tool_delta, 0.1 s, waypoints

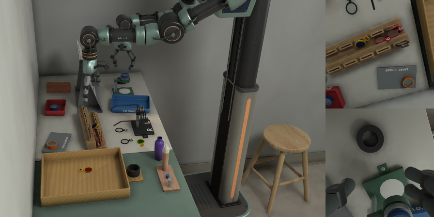R -155 941 2076, 0 100 0, 99 0 -14, 60, tips 0 -39 145, 12 38 147, -12 38 146. L -248 829 1560, 0 100 0, -15 0 -99, 126, tips 0 75 145, 12 -74 147, -12 -74 147. Base. Camera 1065, 3 50 87, 100 -6 0

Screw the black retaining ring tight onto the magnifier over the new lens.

R546484562500500511501t500500500i500500499m500501500 L500500501500500499500 B500500500
